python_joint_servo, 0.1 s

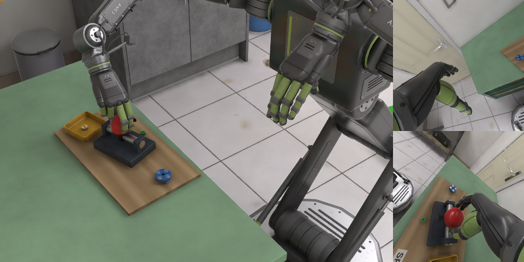R joints 108 58 -119 84 -43 60 110, 498 -282 930, 1 0 -100, 19 98 0, 62, tips 15 8 125, 24 86 126, 6 85 126, -10 42 57, -22 41 52. L joints 125 54 -77 122 95 -100 68, 378 188 1184, 0 0 -100, -100 0 0, 96, tips 15 12 123, 21 -106 124, 4 -106 125, -13 -107 122, -28 -104 102. Torso joints 383. Base. Camera 1082 762 1847, -48 -60 -63, -76 65 -3
right.servo_j([1.882, 1.007, -2.085, 1.465, -0.757, 1.039, 1.912])
right.gripper.move(0.062)
right.move_thumb(0.015, 0.008, 0.125)
right.move_index(0.024, 0.086, 0.126)
right.move_middle(0.006, 0.085, 0.126)
right.move_ring(-0.010, 0.042, 0.057)
right.move_little(-0.022, 0.041, 0.052)
left.servo_j([2.175, 0.941, -1.336, 2.126, 1.654, -1.752, 1.191])
left.gripper.move(0.096)
left.move_thumb(0.015, 0.012, 0.123)
left.move_index(0.021, -0.106, 0.124)
left.move_middle(0.004, -0.106, 0.125)
left.move_ring(-0.013, -0.107, 0.122)
left.move_little(-0.028, -0.104, 0.102)
torso.move(0.383)
base.move(0.000, 0.000, 0.000)

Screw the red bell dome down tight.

right.servo_j([1.805, 0.902, -2.010, 1.286, -0.694, 1.299, 1.587])
right.gripper.move(0.066)
right.move_thumb(0.015, 0.007, 0.125)
right.move_index(0.024, 0.087, 0.126)
right.move_middle(0.006, 0.088, 0.126)
right.move_ring(-0.010, 0.041, 0.064)
right.move_little(-0.021, 0.039, 0.058)
left.servo_j([2.173, 0.941, -1.337, 2.124, 1.652, -1.751, 1.189])
